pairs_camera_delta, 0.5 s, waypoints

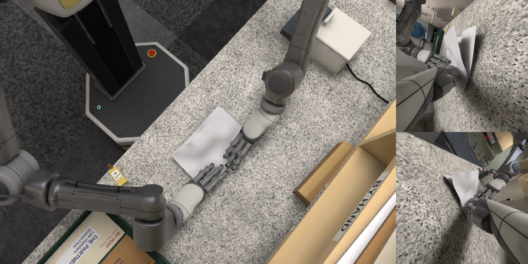R 1 199 945, 31 36 88, 54 -83 15, 39, tips 31 105 100, 29 155 105, 5 166 110, -19 156 105. L 186 36 964, 36 57 74, 84 -54 1, 41, tips 30 -104 101, 29 -157 102, 5 -166 110, -19 -156 105. Camera 953, -1 -23 -97

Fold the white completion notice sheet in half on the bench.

R: position x=+0 y=+2 z=+2 rotation rx=-0.6 ry=-0.2 rz=+0.1 grip=+4 thumb thumb_x=-1 thumb_y=-4 thumb_z=+5 index index_x=+0 index_y=+0 index_z=+0 middle middle_x=+0 middle_y=+0 middle_z=+0 | L: position x=+7 y=-7 z=+3 rotation rx=+0.3 ry=+0.5 rz=+0.0 grip=-2 thumb thumb_x=+0 thumb_y=+0 thumb_z=+0 index index_x=+0 index_y=+3 index_z=+3 middle middle_x=+0 middle_y=+1 middle_z=+0 ring ring_x=+0 ring_y=+0 ring_z=+0
